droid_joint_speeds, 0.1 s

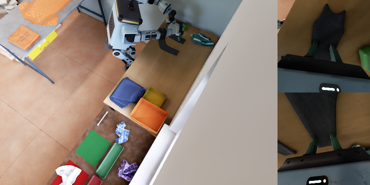R joints 102 1 -101 40 74 -74 89, 670 -102 22, 21 -21 -96, 70 71 0, 42. L joints 103 16 -100 63 86 -75 -51, 594 117 14, 0 1 -100, 99 -16 0, 42. Torso joints 436. Base. Camera -30 -1452 1725, 4 39 -92, 99 -17 -3

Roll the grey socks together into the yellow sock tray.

[-0.01, -0.01, 0.00, -0.03, 0.00, 0.01, -0.02, 0.62, 0.00, 0.00, 0.00, 0.00, 0.00, 0.00, 0.00, 0.62, 0.000, 0.000, 0.000, 0.00]
